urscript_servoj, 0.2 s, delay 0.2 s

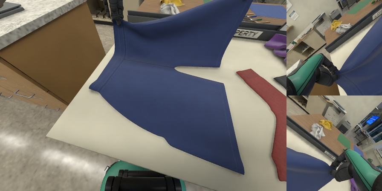R joints 123 53 -68 83 66 -90 37, 680 -324 991, 5 -1 -100, 97 -22 5, 0, tips 17 34 125, 21 48 125, 8 49 125, -12 47 122, -28 49 109. L joints 114 32 -70 82 65 -78 36, 710 96 904, 6 -1 -100, -97 22 -6, 1, tips 16 -34 125, 21 -50 125, 6 -50 126, -13 -47 122, -28 -49 109. Torso joints 73. Base. Head 0 35. Camera 249 0 1069, 53 0 -85, 0 -100 0
servoj([2.1518, 0.9192, -1.1804, 1.4401, 1.1546, -1.5787, 0.6440]) # right
rq_move(255) # right
set_thumb([0.017, 0.034, 0.125]) # right
set_index([0.021, 0.048, 0.125]) # right
set_middle([0.008, 0.049, 0.125]) # right
set_ring([-0.012, 0.047, 0.122]) # right
set_little([-0.028, 0.049, 0.109]) # right
servoj([1.9916, 0.5592, -1.2228, 1.4352, 1.1288, -1.3586, 0.6217]) # left
rq_move(252) # left
set_thumb([0.016, -0.034, 0.125]) # left
set_index([0.021, -0.050, 0.125]) # left
set_middle([0.006, -0.050, 0.126]) # left
set_ring([-0.013, -0.047, 0.122]) # left
set_little([-0.028, -0.049, 0.109]) # left
set_torso([0.073])
set_base([0.000, 0.000, 0.0000])
set_head([-0.0001, 0.6192])

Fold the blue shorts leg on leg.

servoj([2.1786, 1.0079, -1.1284, 1.6435, 1.1711, -1.6544, 0.7348]) # right
set_thumb([0.020, 0.074, 0.105]) # right
set_index([0.018, 0.027, 0.114]) # right
set_middle([0.005, 0.039, 0.120]) # right
servoj([1.9816, 0.6555, -1.1920, 1.6050, 1.1088, -1.3642, 0.6852]) # left
rq_move(255) # left
set_thumb([0.020, -0.075, 0.104]) # left
set_index([0.018, -0.027, 0.114]) # left
set_middle([0.005, -0.038, 0.119]) # left
set_ring([-0.012, -0.048, 0.122]) # left
set_little([-0.027, -0.048, 0.109]) # left
set_base([0.000, 0.000, 0.0003])
